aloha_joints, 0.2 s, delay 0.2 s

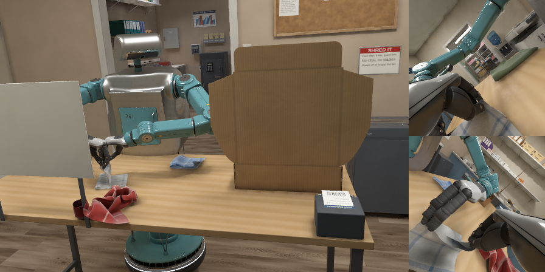R joints 88 19 -82 70 119 -61 -61, 528 21 98, -4 19 -98, -18 96 20, 0, tips 13 43 125, 22 48 125, 4 51 126. L joints 70 41 -79 110 101 -28 -36, 438 -16 87, 4 -50 -87, -13 86 -50, 0, tips 15 -42 123, 21 -56 125, 4 -55 125. Torso joints 255. Base. Camera 1636 756 536, -93 -27 -27, -26 96 -7
[1.229, 0.718, -1.371, 1.920, 1.764, -0.483, -0.623, 0.00, 0.015, -0.042, 0.123, 0.021, -0.056, 0.125, 0.004, -0.055, 0.125, 1.536, 0.332, -1.438, 1.227, 2.082, -1.068, -1.070, 0.00, 0.013, 0.043, 0.125, 0.022, 0.048, 0.125, 0.004, 0.051, 0.126, 0.255, 0.000, 0.000, 0.000]

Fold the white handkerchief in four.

[1.307, 0.621, -1.387, 1.864, 1.711, -0.490, -0.508, 0.00, 0.016, -0.047, 0.121, 0.020, -0.050, 0.122, 0.004, -0.053, 0.124, 1.623, 0.351, -1.459, 1.201, 2.070, -1.162, -1.032, 0.00, 0.016, 0.055, 0.121, 0.021, 0.040, 0.122, 0.004, 0.046, 0.124, 0.256, 0.000, 0.000, 0.000]
